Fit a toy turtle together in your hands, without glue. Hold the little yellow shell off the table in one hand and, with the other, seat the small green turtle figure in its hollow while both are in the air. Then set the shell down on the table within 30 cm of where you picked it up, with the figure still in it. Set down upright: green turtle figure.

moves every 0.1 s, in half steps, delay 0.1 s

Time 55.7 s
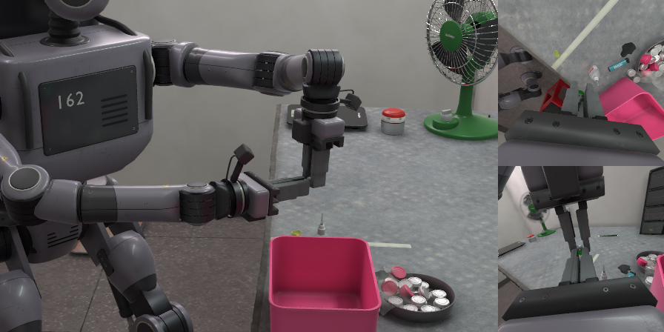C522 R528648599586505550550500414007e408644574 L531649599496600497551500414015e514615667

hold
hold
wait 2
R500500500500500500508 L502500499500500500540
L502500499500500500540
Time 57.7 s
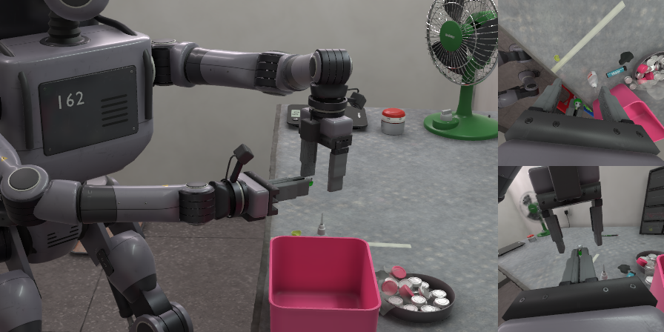C522 R528648599586505550550500413006e408644574 L536649603496600497559500419070e516615669

L504520529497446502500
L490524527497440502500
L478524528497436502500
L473522527498436501500
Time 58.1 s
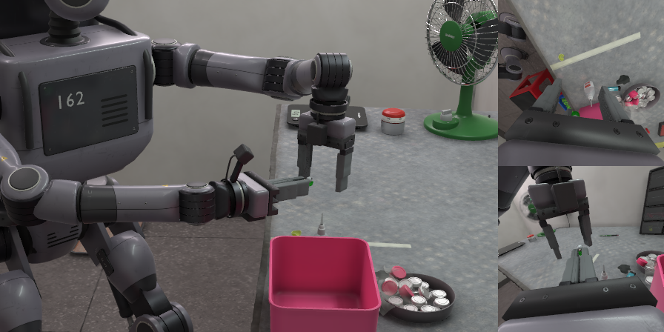C522 R528648599586505550550500413006e408644574 L535654609497600493588499453070e521622679

L473520527498436501500e515520541
L473520527497436502500
L474524526496436501500
L476526525496436501500
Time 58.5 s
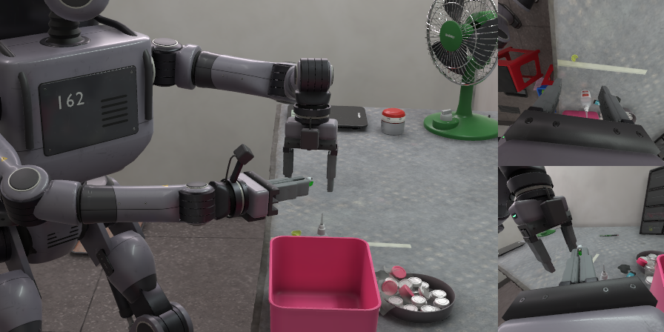C522 R528648599586505550550500413006e408644574 L529659615500599490600499497070e524627688

L478530521497436500500
L482536520497436500500
L486540515497438500500
L489542513496436498500
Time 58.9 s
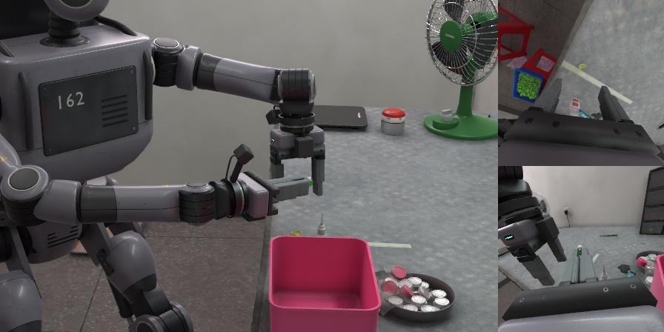C522 R528648599586505550550500413006e408644574 L525665619505599489593499537070e525631692

L491542509496438498500
L496544508496442498500e498518511
L497544507497450500500
L498542504499462498500
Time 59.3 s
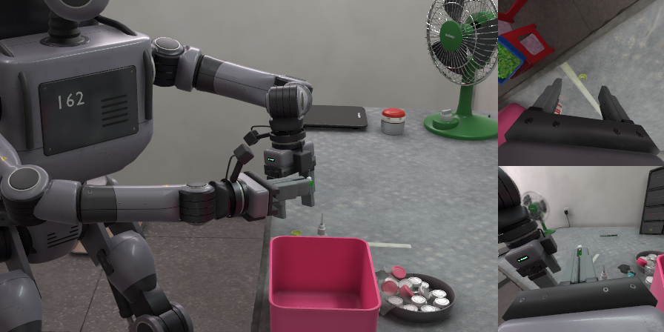C522 R528648599586505550550500413006e408644574 L524674621511599490569500572070e524636695

L498536501500476500500
L500526500
L501514502500498500500
hold
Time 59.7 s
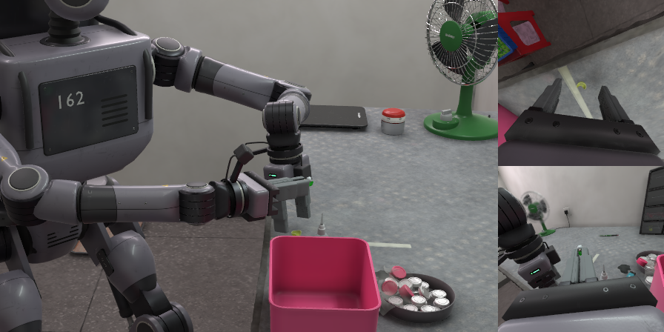C522 R528648599586505550550500413006e408644574 L524680621512599491558500582070e524640696

L500500500
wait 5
L498502501500502500464
L498506504500504500500
L498508504500508500500
L498510504500508500500
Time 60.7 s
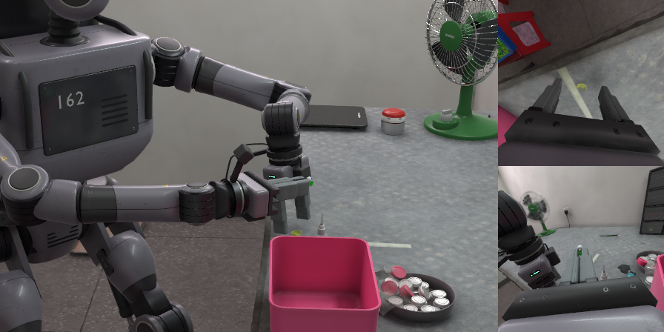C522 R528648599586505550550500413006e408644574 L523681621512599491559500581070e524640696

L496510505500508500500
L498510504
L498508501499504498500
L500508500
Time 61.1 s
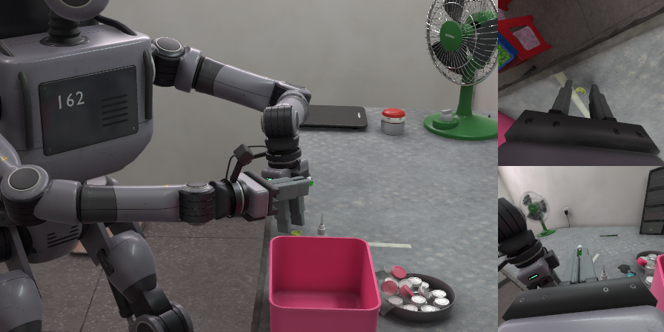C522 R528648599586505550550500413006e408644574 L523683622512599490563500577034e524641698

L500508500
L500506500
L500504500
L500504500
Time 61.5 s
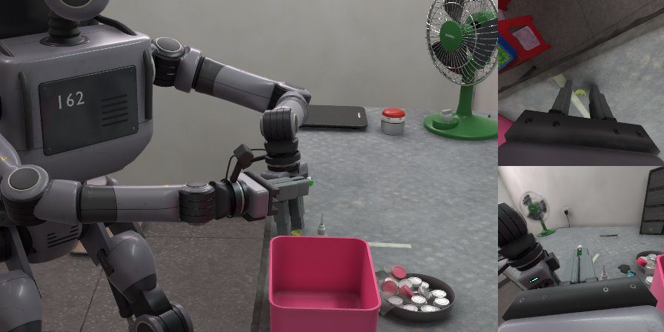C522 R528648599586505550550500413006e408644574 L523684622513599490564500577034e524641698

hold
L500504500
hold
L500504500
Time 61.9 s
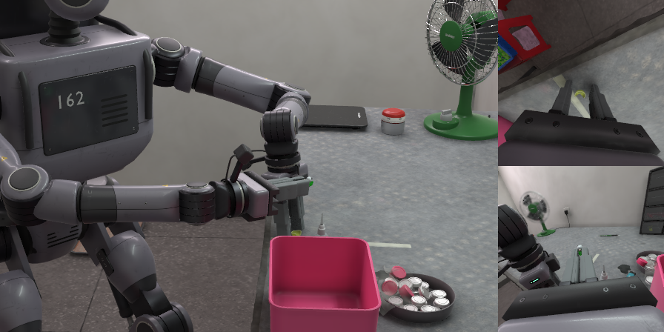C522 R528648599586505550550500413006e408644574 L523685622513599490564500577034e524642698

L500504500
L500500500
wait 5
L502500499501500502497
L502498499
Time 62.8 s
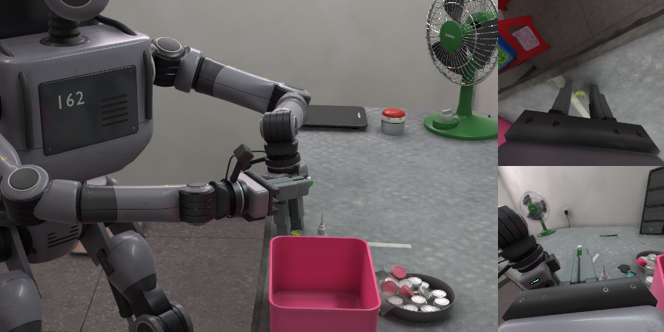C522 R528648599586505550550500413006e408644574 L523685622513599490564500577034e524642698

hold
L500500500500500500497
L500500500
L500500500500500500497
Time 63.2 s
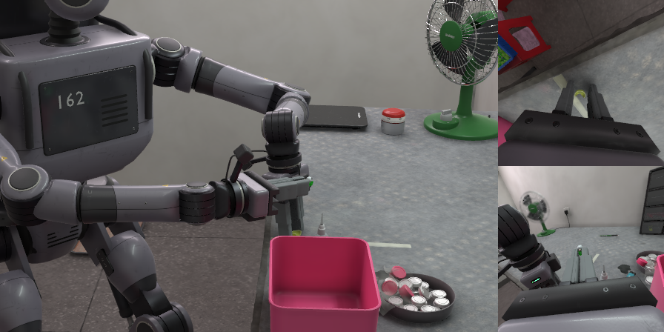C522 R528648599586505550550500413006e408644574 L523685622512599490564500577028e523642698

hold
L500500500500500500497
hold
L500500500500500500497
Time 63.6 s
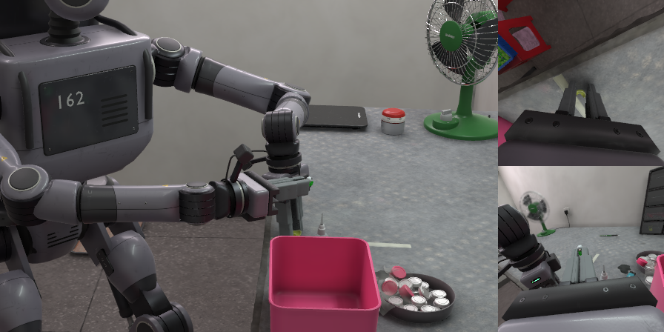C522 R528648599586505550550500413006e408644574 L523685622512599490564500577021e523642698

hold
L500500500500500500497
hold
L500494500
L500486500500502500500
L502472499500510500500
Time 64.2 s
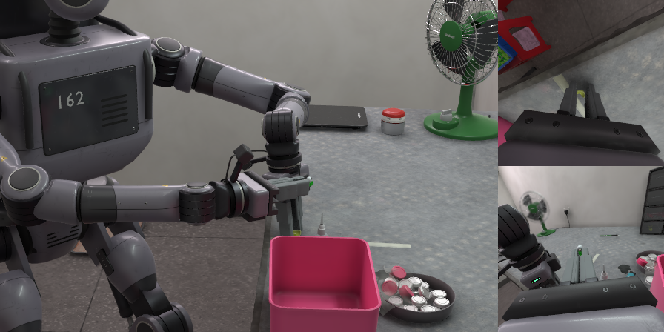C522 R528648599586505550550500413006e408644574 L523684622512599490564500577019e524641698

L505462497500520500500
L509456496501534502500
L513456493501548502500
L517456490500556500500
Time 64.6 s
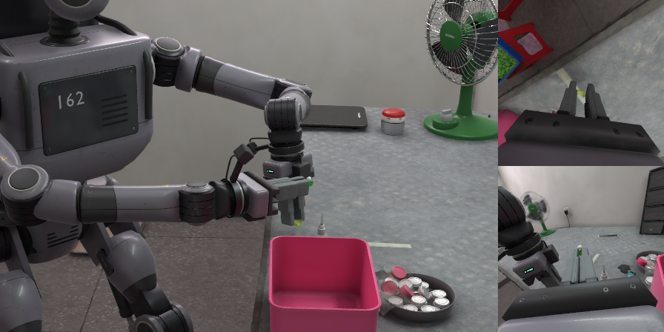C522 R528648599586505550550500413006e408644574 L524678622510599489574500567019e524639697

L521460488500562500500
L523464488501564502500
L523466488501564502500
L525466487500564500500
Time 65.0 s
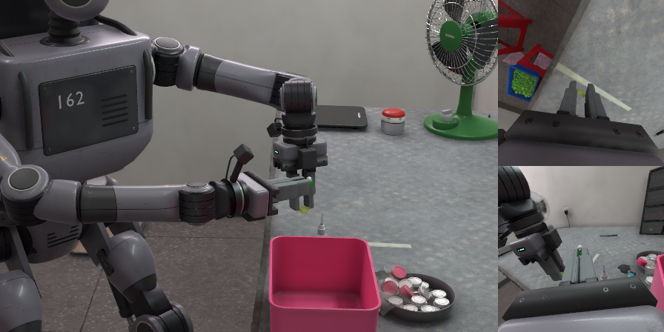C522 R528648599586505550550500413006e408644574 L529668619503599486597500525019e525633695

L527466486500564500500
L528468487500564500500
L528468487500564500500
L528468487500564500500
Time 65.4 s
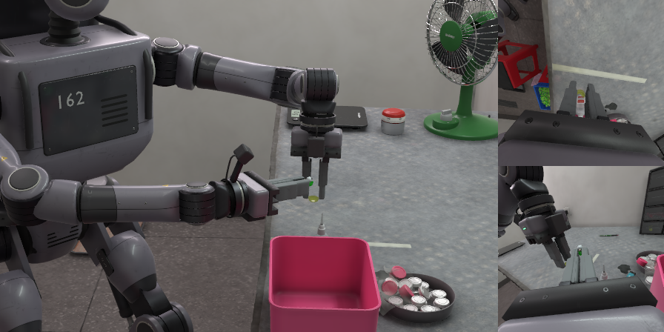C522 R528648599586505550550500413006e408644574 L534662617497599485599500485019e525630692

L530468486500564500500
L527470486500564500500
L524468485500562500500
L519468482500560500500
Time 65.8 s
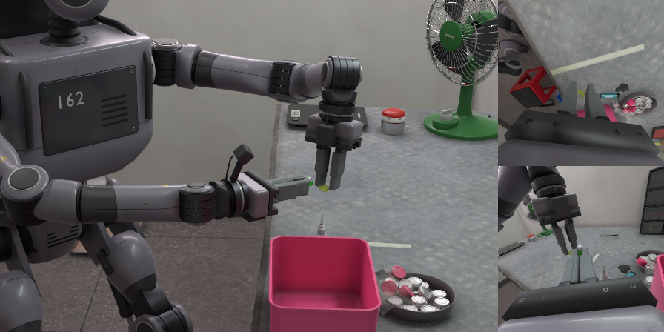C522 R528648599586505550550500413006e408644574 L540656614491599488582501443019e523624685

L512470479500554500500
L501476477499542498500
L493484480499528498500
L490492485
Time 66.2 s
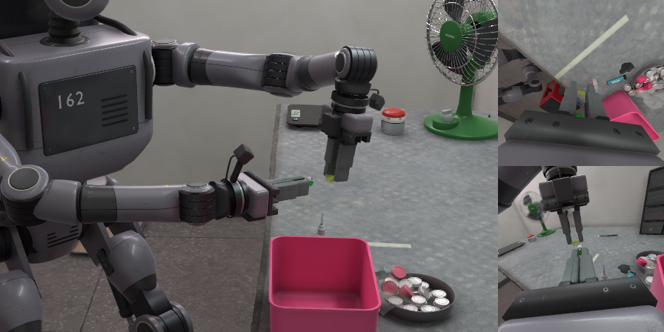C522 R528648599586505550550500413006e408644574 L542650609487599492555500416019e519618675

L490496490
L494498495500500500500
hold
hold
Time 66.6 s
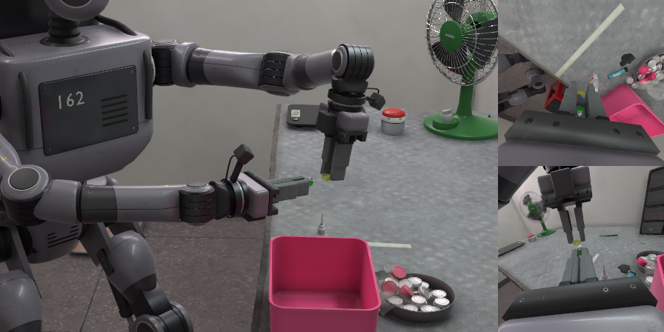C522 R528648599586505550550500413006e408644574 L540649607487599493550500413019e518617673

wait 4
R500496503 L496500498
R499494506 L491500494
R500490510 L482500488
R502488513 L475500486e499494498
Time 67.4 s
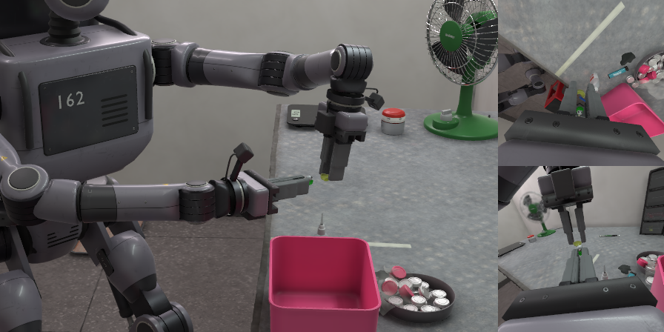C522 R528647599586505550550500413006e408644574 L540649607487599492550500413019e518617672

R504492512 L473500483e497496495
R504496509 L475500486
R503500505 L479502488
L488500494
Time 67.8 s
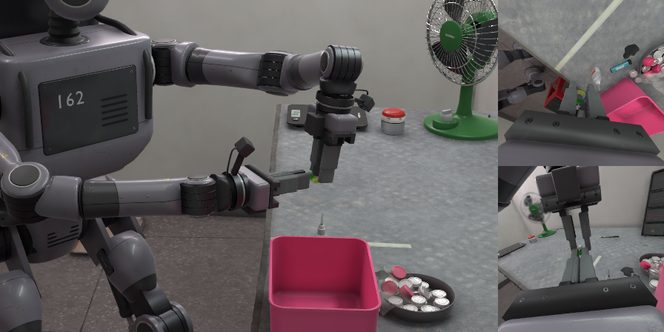C522 R528646602586505550550500413006e408643574 L534649604487599493550500413019e517617671

hold
L499500498
hold
hold
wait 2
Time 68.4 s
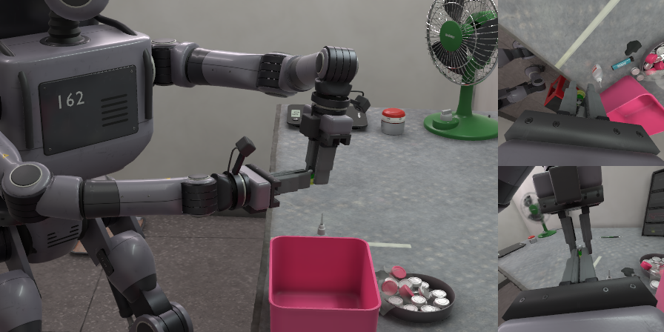C522 R529646602586505550550500413006e408643574 L533649603486599493550500413019e517617671

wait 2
R503502500
R503504500
R501506502
hold
R500504500
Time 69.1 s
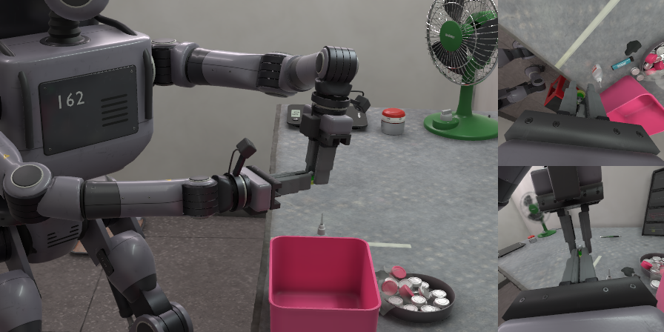C522 R529646602586505550550500413006e409643574 L533649603486599493550500413019e517617671

R502504499
hold
R500502500
hold
R500502500
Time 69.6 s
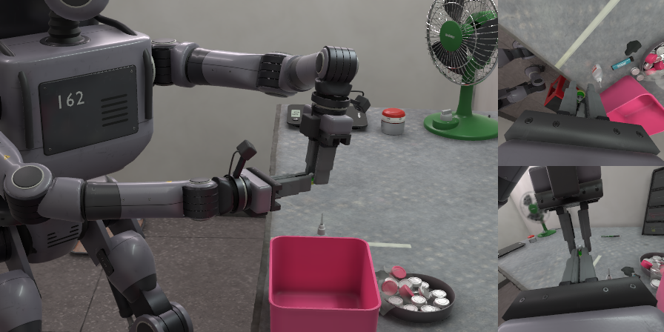C522 R529647602586505550550500413006e409644575 L533649603487599492550500413019e517617671

R500502500
R500502500
R500502500
R500504500
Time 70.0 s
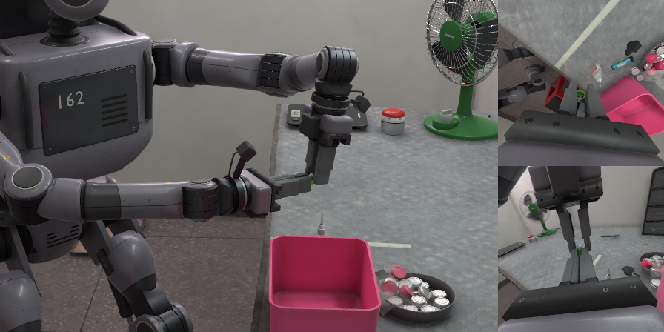C522 R529647602586505550550500413006e409644575 L533649603486599493550500413019e517617671

hold
hold
R500502500
R500504500
hold
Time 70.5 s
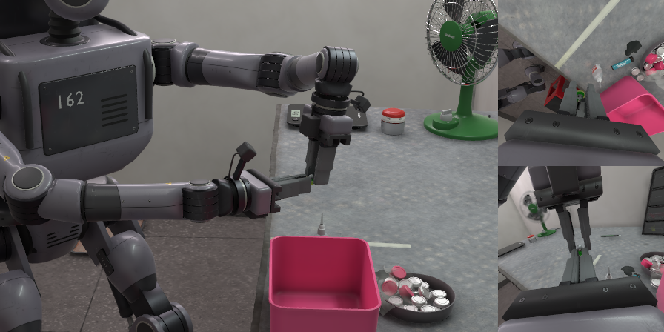C522 R529648602586505550550500413006e409644575 L533649603487599493550500413019e517617671

R500500500 L500500500
hold
hold
hold
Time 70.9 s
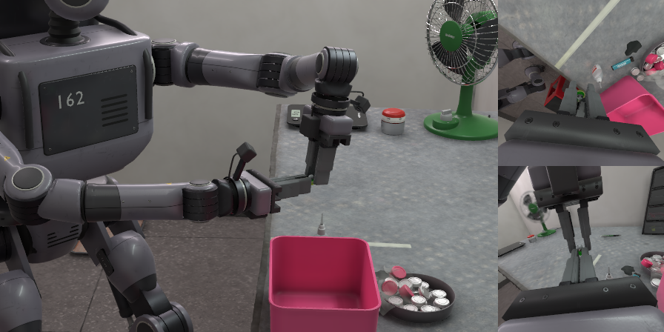C522 R529648602586505550550500413006e409644575 L533649603487599492550500413019e517617671

hold
hold
R500500500499500498510
hold
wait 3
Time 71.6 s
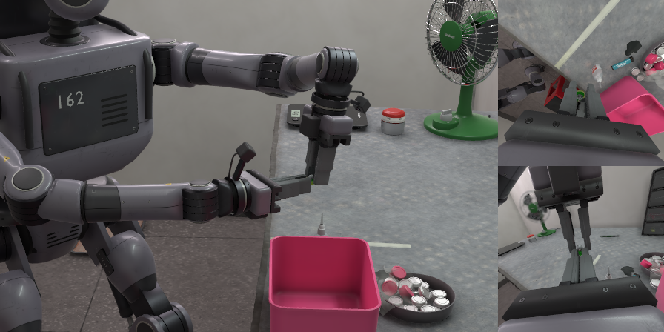C522 R529648602586504550550499413016e409645575 L533649603487599493550500413019e517617671

hold
hold
R495498496
R485498493
R470498482
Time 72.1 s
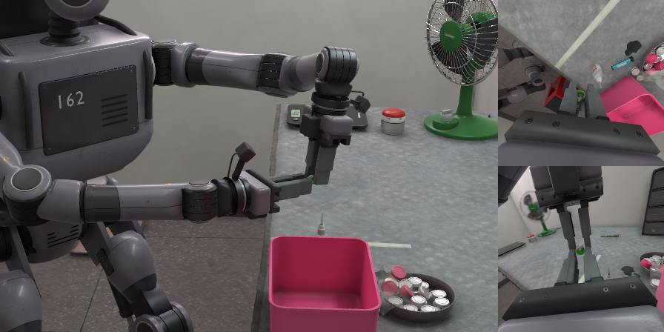C522 R528648601586504550550499413016e407645574 L533649603486599492550500413019e517617671

R454498474
R440494464 L501504502
R434488463 L503512508
R438486465 L506524515
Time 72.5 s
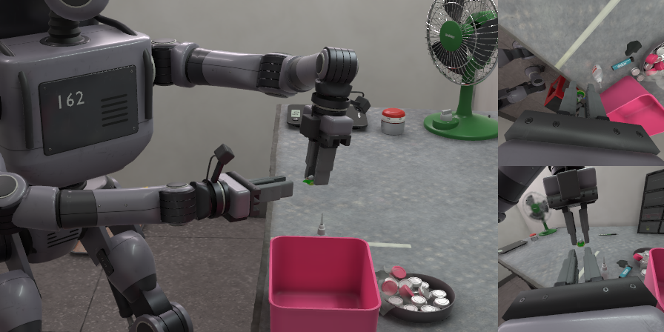C522 R518647596587504550550499413016e400645568 L533649603486599493550500413019e517617671

R450486472500498500500 L508536521
R467490482 L510550527
R482492488 L512556533
R492496496 L511560536
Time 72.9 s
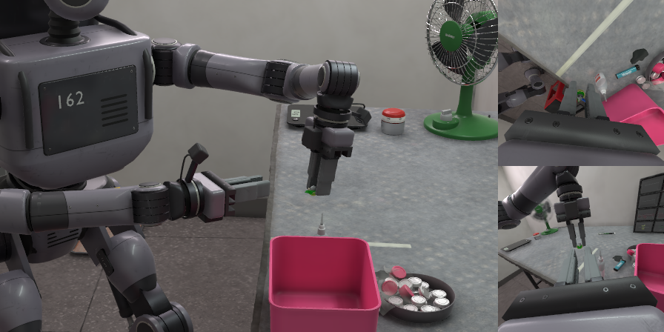C522 R509644591586504550550499414016e389644561 L535658608487599492550500413019e520622676

L511560536
L513562535
L512562533
L511560529
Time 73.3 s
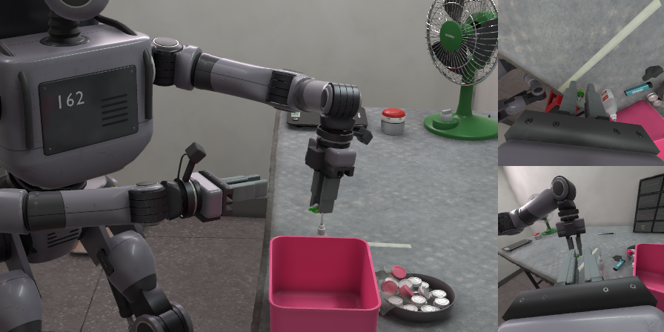C522 R509644590586504550550499414016e388644560 L537670615487599492550500413019e523630685

L509556526
L507548520
L504538512
L502522503
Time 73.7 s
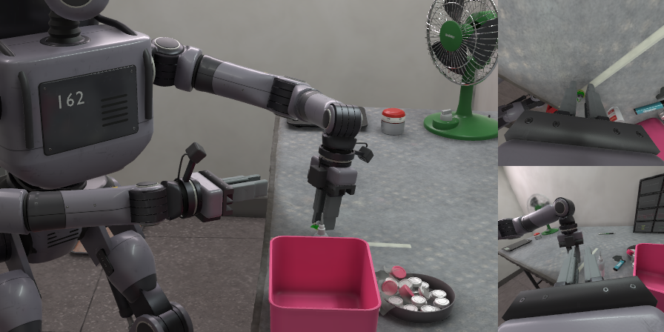C522 R509644590586504550550499414016e388644561 L539681620487599493550500413019e524636691

L500512500
hold
hold
hold
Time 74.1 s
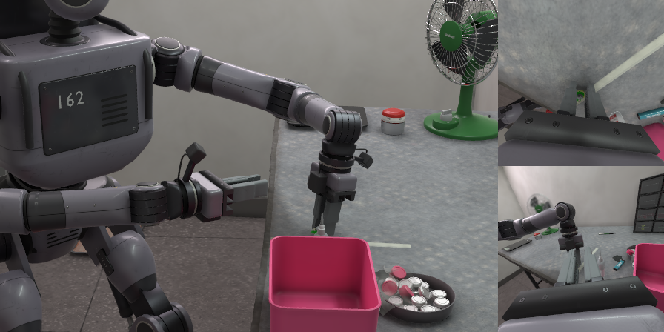C522 R509644590586504550550499414016e388644561 L539684620487599493550500413019e524637692

L501500502
L501504502
L501506502
L500506500
L500504500
hold
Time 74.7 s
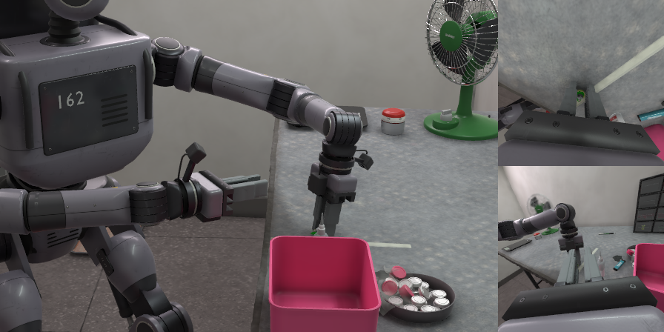C522 R509644590586504550550499414016e388644561 L539685621487599493550500413019e524638692

L500502500
L500502500e501496502
L500504500e501496504
Le501496502
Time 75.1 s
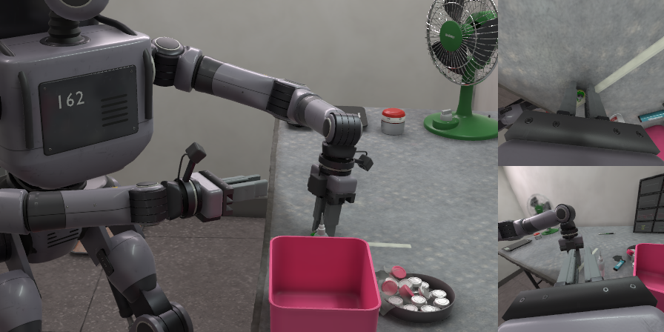C522 R509644590586504550550499414016e388644561 L539685621487599493550500413019e524637692

L500500500
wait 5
R500500500500500500534 L500500500500500500531
hold
hold
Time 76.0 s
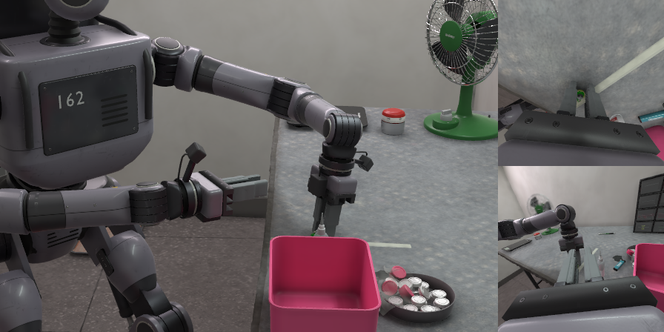C522 R509644590586504550550499414016e388644561 L539685621487599493550500413019e524637692

hold
hold
hold
hold
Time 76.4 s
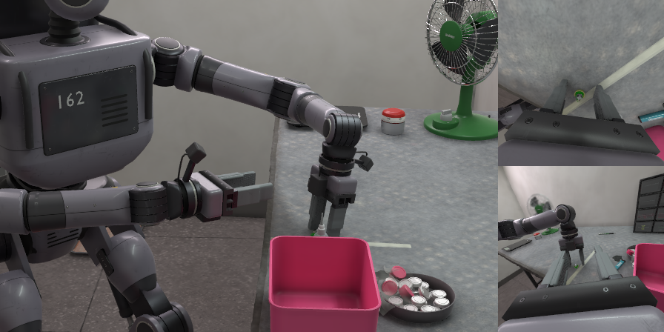C522 R509644590586504550550499414050e388644561 L539685621487599493550500413050e524637692

L500496500
L500492500
L500476500
L500458500
L500442500
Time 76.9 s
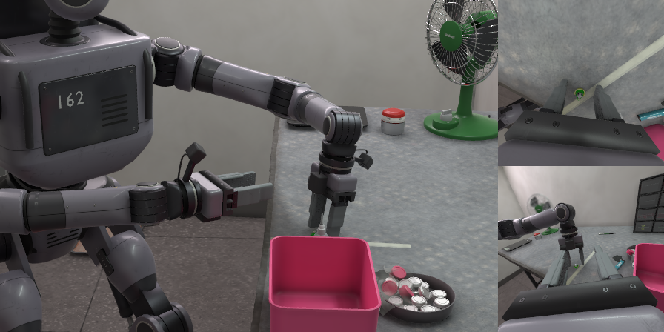C522 R509644590586504550550499414050e388644561 L539683621486599493550500413050e524636692

L500432500
L500430500
L500438500
L500454500500500500500
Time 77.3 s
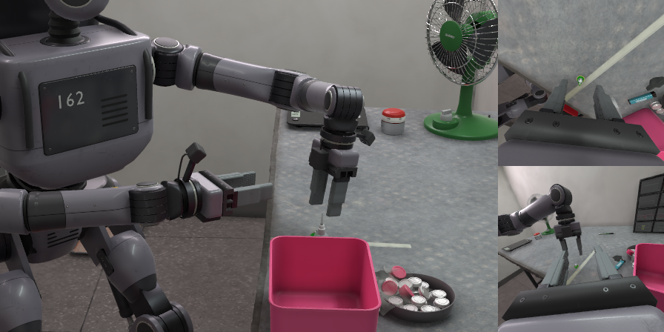C522 R509644590586504550550499414050e388644561 L539670621487599492550500413050e525631691

L500470500
L500486500
L500496500
hold
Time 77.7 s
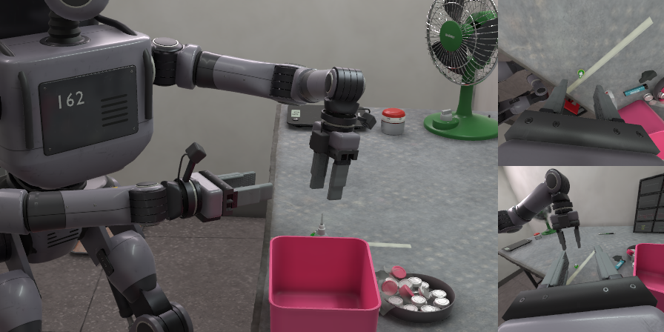C522 R509644590586504550550499414050e388644561 L539663621487599492550500413050e525628690

hold
hold
hold
hold
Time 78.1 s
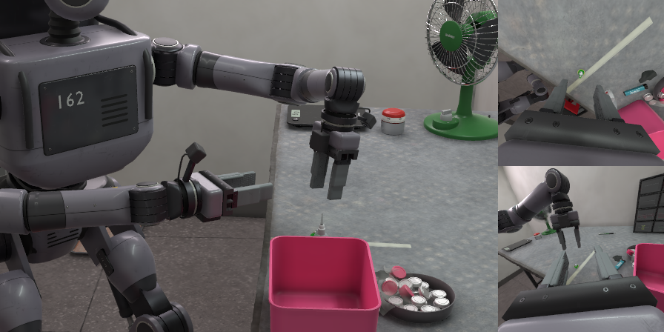C522 R509644590586504550550499414050e388644561 L539663621487599492550500413050e525628690

hold
hold
hold
hold
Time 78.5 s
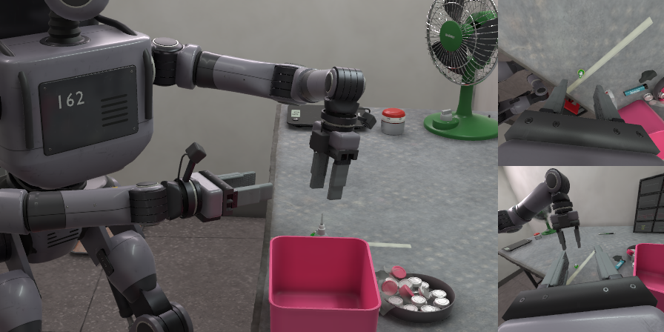C522 R509644590586504550550499414050e388644561 L539663621487599492550500413050e525628690

done
